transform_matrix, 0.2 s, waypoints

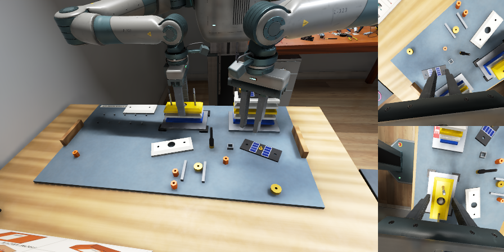R 472 -160 943, 0 0 -100, 100 0 0, 70. L 612 59 979, 0 0 -100, -50 -87 0, 28. Base. Camera 1049 -15 1344, -75 -17 -64, -15 98 -9
right matrix: -0.003 1.000 0.002 0.472 1.000 0.003 0.003 -0.160 0.003 0.002 -1.000 0.943; gripper: 0.070
left matrix: 0.865 -0.502 0.004 0.612 -0.502 -0.865 -0.005 0.059 0.006 0.002 -1.000 0.979; gripper: 0.028
base: 0.000 0.000 0.000

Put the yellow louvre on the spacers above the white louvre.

right matrix: -0.004 1.000 0.002 0.472 1.000 0.004 0.001 -0.161 0.001 0.002 -1.000 0.944
left matrix: 0.865 -0.501 0.005 0.612 -0.501 -0.865 -0.005 0.059 0.007 0.002 -1.000 0.979
